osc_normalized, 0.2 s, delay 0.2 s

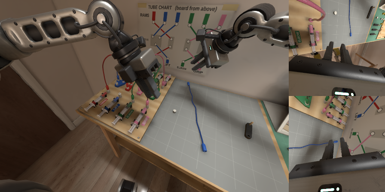R 584 -103 166, 46 34 -82, 80 24 55, 21. L 359 48 165, -3 -50 -86, -37 -80 48, 22. Base. Head 13 43. Camera 121 18 378, 71 16 -68, 22 -98 0

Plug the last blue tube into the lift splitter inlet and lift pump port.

[0.148, -0.056, -0.076, -0.297, -0.066, 0.241, 0.61, -0.089, -0.322, -0.077, 0.142, 0.263, 0.171, 0.61, 0.000, 0.000, 0.000, 0.000, 0.000]
